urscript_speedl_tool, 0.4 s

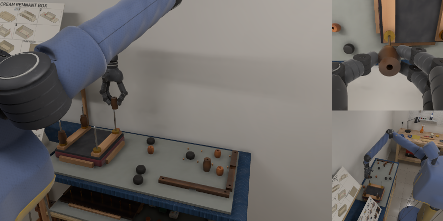R -256 537 1291, 1 100 -1, -92 1 39, 28, tips 0 -26 176, 15 24 178, -15 25 178. Base. Camera 801, 0 41 91, 100 -1 0

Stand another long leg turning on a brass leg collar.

speedl(in_tool([0.017, 0.003, 0.010, 0.03, 0.01, 0.00]), a=5)
rq_move(235)
set_thumb([0.000, 0.000, 0.000])
set_index([0.000, 0.000, 0.000])
set_middle([0.000, 0.000, 0.000])
set_base([0.000, 0.000, 0.000])
